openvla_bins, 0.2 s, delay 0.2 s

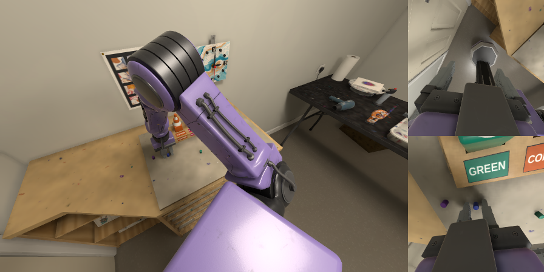R -181 88 677, 0 66 75, 88 -35 31, 28. L -368 200 157, 0 66 75, 62 -59 52, 94. Base. Head -52 48. Camera 1480, 0 -66 -75

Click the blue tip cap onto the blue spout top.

128 129 129 128 128 128 76 128 128 128 128 128 128 255 128 128 128 128 128
